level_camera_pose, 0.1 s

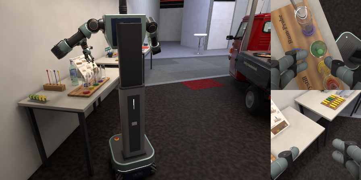R -1 132 1984, -39 64 66, 86 0 51, 57, tips 0 -38 145, 12 37 146, -12 36 146. L -456 345 1632, 19 95 26, 80 1 -61, 27, tips 0 23 145, 12 -21 146, -12 -21 146. Base. Camera 1430, -1 38 93, 100 2 0
R500533746461564566586500551057t500500500i500500500m500500500 L386586658519595526580501439027t500500500i500500500m500500500 B500500500

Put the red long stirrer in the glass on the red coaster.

R500533746461564566586500551058 L381582664518594530585500448027
